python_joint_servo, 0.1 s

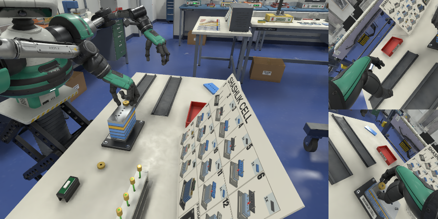R joints 128 33 -112 126 72 -54 70, 414 22 120, -1 0 -100, 84 54 0, 30, tips 15 24 124, 23 69 126, 6 69 126, -10 41 66, -22 39 59. L joints 70 102 -46 131 91 -63 24, 413 322 183, 1 -1 -100, -98 20 -1, 77, tips 15 -1 124, 24 -93 126, 6 -93 125, -10 -40 66, -21 -39 60. Torso joints 229. Base. Camera 777 -516 496, -30 78 -54, 93 36 0
right.servo_j([2.236, 0.582, -1.954, 2.204, 1.259, -0.939, 1.216])
right.gripper.move(0.030)
right.move_thumb(0.015, 0.024, 0.124)
right.move_index(0.023, 0.069, 0.126)
right.move_middle(0.006, 0.069, 0.126)
right.move_ring(-0.010, 0.041, 0.066)
right.move_little(-0.022, 0.039, 0.059)
left.servo_j([1.219, 1.780, -0.807, 2.295, 1.592, -1.101, 0.411])
left.gripper.move(0.077)
left.move_thumb(0.015, -0.001, 0.124)
left.move_index(0.024, -0.093, 0.126)
left.move_middle(0.006, -0.093, 0.125)
left.move_ring(-0.010, -0.040, 0.066)
left.move_little(-0.021, -0.039, 0.060)
torso.move(0.229)
base.move(0.000, 0.000, 0.000)

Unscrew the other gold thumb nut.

right.servo_j([2.257, 0.406, -1.926, 2.173, 1.247, -1.253, 1.759])
right.move_thumb(0.015, 0.025, 0.124)
right.move_ring(-0.010, 0.040, 0.066)
right.move_little(-0.022, 0.039, 0.060)
left.servo_j([1.219, 1.783, -0.809, 2.295, 1.594, -1.098, 0.408])
left.move_middle(0.006, -0.092, 0.125)
